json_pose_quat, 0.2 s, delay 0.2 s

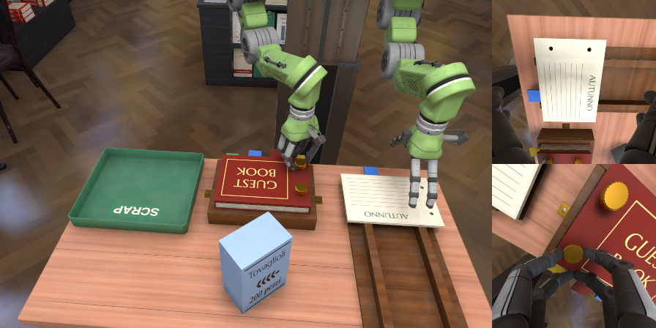R 361 -65 936, 0 1 -100, 61 -79 0, 27, tips 19 -22 147, 18 21 147, -18 6 142, -18 -8 142. L 436 204 978, 0 0 -100, 100 4 0, 126, tips 18 100 127, 18 -102 129, -18 -102 129, -18 102 129. Base. Camera 1090 -114 1609, -71 -9 -69, -12 99 0
{"right": {"position": [0.361, -0.065, 0.936], "rotation": [0.002, -0.946, -0.323, -0.002], "gripper": 0.027, "thumb": [0.019, -0.022, 0.147], "index": [0.018, 0.021, 0.147], "middle": [-0.018, 0.006, 0.142], "ring": [-0.018, -0.008, 0.142]}, "left": {"position": [0.436, 0.204, 0.978], "rotation": [0.000, 0.693, 0.721, 0.002], "gripper": 0.126, "thumb": [0.018, 0.100, 0.127], "index": [0.018, -0.102, 0.129], "middle": [-0.018, -0.102, 0.129], "ring": [-0.018, 0.102, 0.129]}, "base": [0.000, 0.000, 0.000]}

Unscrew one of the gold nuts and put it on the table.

{"right": {"rotation": [0.002, -0.947, -0.321, -0.002], "gripper": 0.043, "thumb": [0.019, -0.031, 0.146], "index": [0.018, 0.028, 0.147], "middle": [-0.018, 0.024, 0.145], "ring": [-0.018, -0.024, 0.145]}, "left": {"rotation": [0.000, 0.693, 0.721, 0.001], "thumb": [0.018, 0.102, 0.127], "index": [0.018, -0.103, 0.128], "middle": [-0.018, -0.103, 0.128], "ring": [-0.018, 0.103, 0.128]}}
